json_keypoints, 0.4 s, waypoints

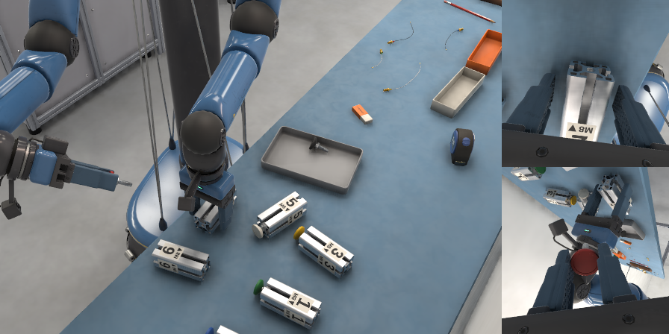R 609 -188 198, 0 87 -50, -80 -30 -52, 28. L 575 -20 25, 0 0 -100, -64 -77 0, 64. Camera 1245 -43 870, -68 11 -73, 16 99 0
{"right": {"points": [609.1, -292.1, 257.9, 628.5, -180.9, 210.5, 589.8, -195.5, 185.2]}, "left": {"points": [574.7, -19.4, 145.2, 548.3, -51.9, 25.3, 601.7, 12.5, 25.2]}}

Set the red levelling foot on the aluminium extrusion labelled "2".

{"right": {"points": [609.4, -291.9, 258.3, 617.1, -184.9, 203.5, 600.8, -191.0, 193.1]}, "left": {"points": [574.5, -19.4, 145.3, 560.9, -36.5, 25.3, 588.7, -2.9, 25.2]}}
